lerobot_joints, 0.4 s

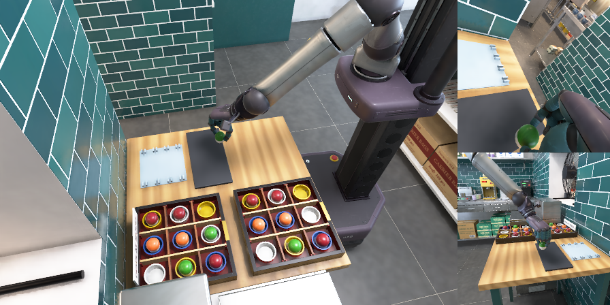R joints -45 51 -31 94 -30 30 98, 595 112 81, 3 -3 -100, 70 -72 4, 17, tips 15 24 124, 15 69 125, 7 44 70, -10 40 63, -21 39 56. Torso joints 680. Base. Camera 659 815 831, -8 -64 -77, -99 13 0
{"j1.pos": -45.1, "j2.pos": 51.1, "j3.pos": -30.5, "j4.pos": 94.2, "j5.pos": -29.5, "j6.pos": 29.6, "j7.pos": 98.0, "grip.pos": 18, "thumb_x.pos": 14.7, "thumb_y.pos": 24.3, "thumb_z.pos": 124.3, "index_x.pos": 15.1, "index_y.pos": 68.9, "index_z.pos": 125.2, "middle_x.pos": 6.6, "middle_y.pos": 43.5, "middle_z.pos": 70.5, "ring_x.pos": -10.3, "ring_y.pos": 40.5, "ring_z.pos": 62.6, "little_x.pos": -21.4, "little_y.pos": 39.3, "little_z.pos": 56.4, "t1.pos": 680.0, "forward.pos": 0.0, "left.pos": 0.0, "turn_left.pos": 0.0}

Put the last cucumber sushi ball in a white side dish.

{"j1.pos": -58.6, "j2.pos": 46.8, "j3.pos": -30.7, "j4.pos": 100.9, "j5.pos": -33.4, "j6.pos": 30.5, "j7.pos": 104.4, "grip.pos": 2, "thumb_x.pos": 14.9, "thumb_y.pos": 27.5, "thumb_z.pos": 123.7, "index_x.pos": 15.3, "index_y.pos": 66.1, "index_z.pos": 124.6, "middle_x.pos": 6.6, "middle_y.pos": 43.5, "middle_z.pos": 71.0, "ring_x.pos": -10.4, "ring_y.pos": 40.6, "ring_z.pos": 62.4, "little_x.pos": -21.0, "little_y.pos": 39.2, "little_z.pos": 56.3, "t1.pos": 680.5, "forward.pos": 0.1, "left.pos": 0.0, "turn_left.pos": 0.0}
